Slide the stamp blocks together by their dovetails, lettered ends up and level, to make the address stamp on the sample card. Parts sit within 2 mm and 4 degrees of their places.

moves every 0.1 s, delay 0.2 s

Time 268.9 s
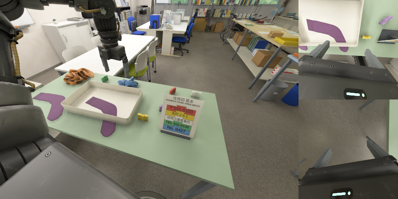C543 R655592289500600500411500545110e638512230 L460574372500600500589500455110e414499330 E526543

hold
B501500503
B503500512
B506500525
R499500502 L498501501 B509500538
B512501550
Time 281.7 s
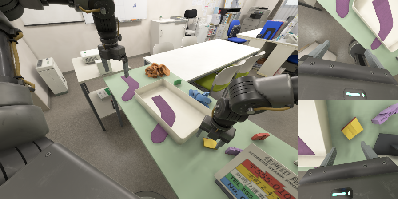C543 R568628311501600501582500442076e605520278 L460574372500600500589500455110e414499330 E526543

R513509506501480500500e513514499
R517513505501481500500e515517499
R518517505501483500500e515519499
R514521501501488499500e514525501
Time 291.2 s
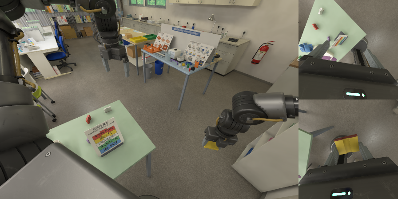C543 R577642311501600503597500477061e615534275 L461574372500600500589500455110e417499331 E526543

B491501441
L499500500 B491501446
L499500500 B491501450
R499500500 B492501455
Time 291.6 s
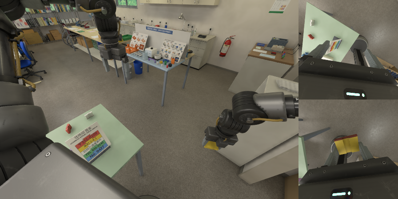C543 R577642311501600503597500477061e615534275 L461574372500600500589500455110e417499331 E526543

B494501460
B495501464
L499500501 B495501470
R500500501 B496501475
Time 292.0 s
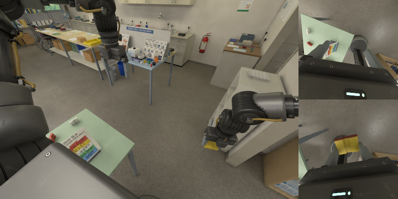C543 R577642312501600503597500477061e614534277 L461574372500600500589500455110e416499331 E526543

B497501481
L499500499 B498501486
R499500501 L498500499 B498501492
hold
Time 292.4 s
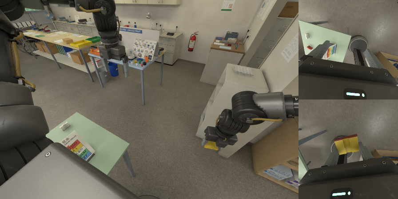C543 R577642312501600503597500477061e614534278 L460574372500600500589500455110e415499330 E526543

hold
hold
hold
L501500500
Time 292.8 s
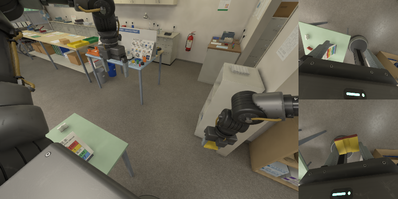C543 R577642312501600503597500477061e614534278 L460574372500600500589500455110e414499330 E526543

hold
hold
hold
B500500500
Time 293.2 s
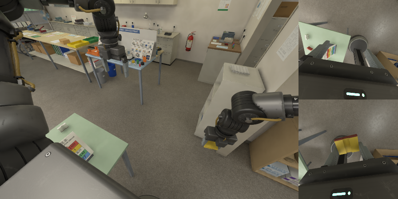C543 R577642312501600503597500477061e613534278 L460574372500600500589500455110e414499330 E526543

B504500500
B512500499
B523500497
B534500494
B543499491
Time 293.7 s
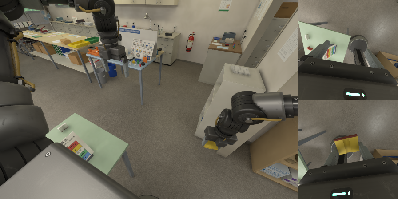C543 R577641312501600503597500477061e615534281 L460574372500600501589500455110e416499333 E526543

B552499490
B558499492
B564499493
B567498492
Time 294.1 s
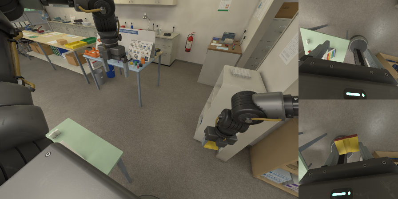C543 R577642312501600503597500477061e615534281 L460574372500600500589500455110e416499333 E526543

B568498493
B567498496
B563499498
B560499498
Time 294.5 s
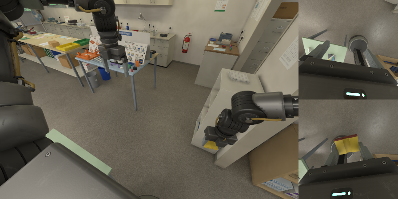C543 R577642312501600503597500477061e615534281 L460574372500600500589500455110e416499333 E526543

B552499498
B545499498
B534499500
B524499501
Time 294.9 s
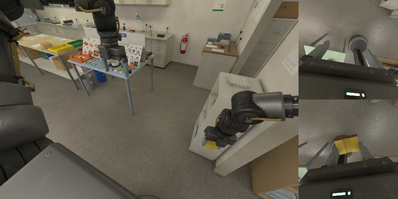C543 R577642311501600503597500477061e614534279 L460574372500600500589500455110e415499331 E526543

B513499501
B506499503
B506499508
B511499516
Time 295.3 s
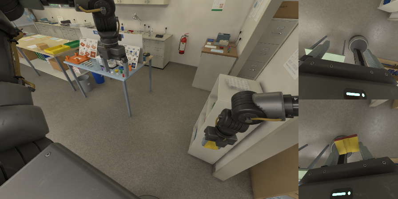C543 R577642311500600503597500477061e613534278 L460574372500600500589500455110e414499329 E526543

B518499525
R501502504 L501502505 B525500534
B531500544
R499501503 L498501502 B536501551
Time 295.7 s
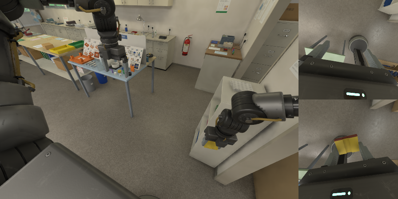C543 R577642312501600503597500477061e614534283 L460574372500600500589500455110e414499331 E526543

B541502559
R498499500 B546502565
B551503569
B555504575
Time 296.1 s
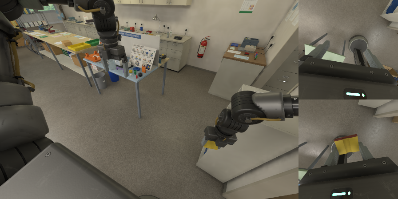C543 R577642312501600503597500477061e613534284 L460574372500600500589500455110e413499331 E526543

R500501502 B559504580
B561505582
L497501500 B564505586
B564506587
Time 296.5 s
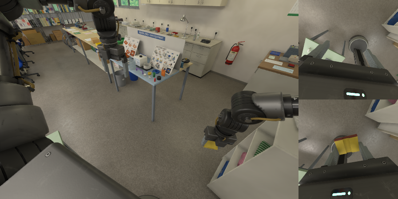C543 R576642312500600503597500477061e612534286 L460574372500600500589500455110e411499330 E526543

B565506586
B566506586
B565506583
B564506583
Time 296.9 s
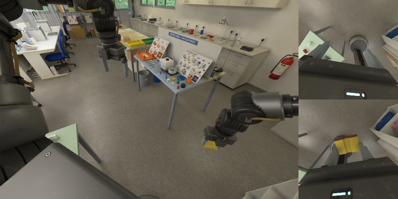C543 R576642312501600503597500477061e613534285 L459574372500600500589500455110e412499330 E526543

B563506580
L498500500 B560505575
B557505572
B553504567
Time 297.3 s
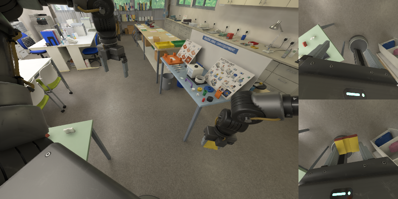C543 R576642312500600503597500477061e612534284 L459574372500600500589500455110e412499330 E526543

B548504561
L500499498 B544503556
B540503550
R500499499 B534502542
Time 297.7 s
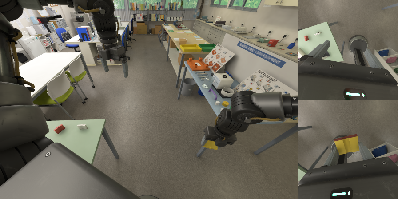C543 R576642312500600503597500477061e613534283 L459574372500600500589500455110e412499330 E526543

L500499499 B528502535
B522502527
R500499497 L501498497 B516501519
B509501511
